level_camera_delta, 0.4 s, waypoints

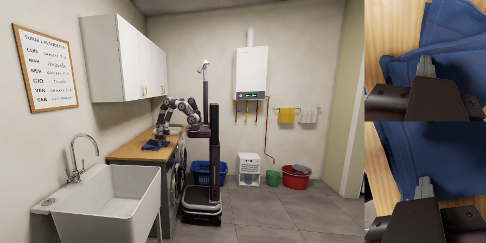R -226 581 1811, -9 89 -45, -98 -1 19, 0. L -260 586 1666, -2 100 -7, -98 -1 19, 0. Base. Camera 1484, -1 19 98, 100 3 0

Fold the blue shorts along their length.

R523501496500500500500 L523502496500500499500 B500500500
